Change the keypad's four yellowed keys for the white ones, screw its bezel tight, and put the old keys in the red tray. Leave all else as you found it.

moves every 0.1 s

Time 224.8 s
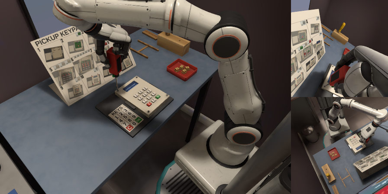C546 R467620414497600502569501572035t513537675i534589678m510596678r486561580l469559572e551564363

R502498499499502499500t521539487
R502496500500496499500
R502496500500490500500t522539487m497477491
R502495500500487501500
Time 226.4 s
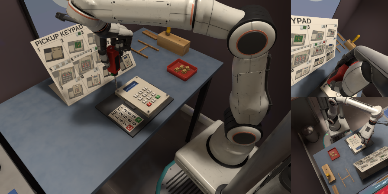C546 R467619413497600501537501593035t527536676i533594678m509592677r486561580l469559572e563559360

R502500499500492500500t500539487
R502499499500494500500
hold
Rt500539487
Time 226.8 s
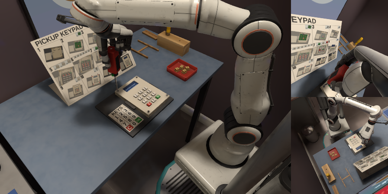C546 R467619413497600500530500596035t526536676i533593678m509592677r486561580l469559572e565558359

R502499500
hold
R502496500t500539487
R502494500
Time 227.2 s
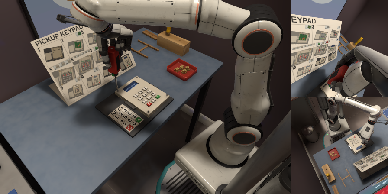C546 R467618413497600500530500595035t524536676i533593678m509593678r486561580l469559572e565558359

R506490497499501500500
R511486492499502500500
R520484484500505500500t500539487i498480494
R528486476500508500500
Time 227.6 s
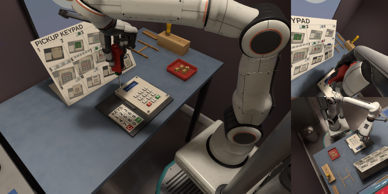C546 R473613408497600500535501594036t522536676i534593678m509593678r486561580l469559572e569557358

R536489469500512500500
R541491465500515499500
R544494463499516498500
R542498465499516498500
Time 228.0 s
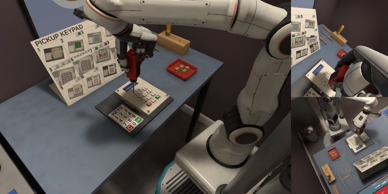C546 R490610394495600502554501584036t520536676i534592678m509594678r486561580l469559572e581556355

R538502468499514498500
R533506473499510498500
R523509481498506498500
R513511489498504498500
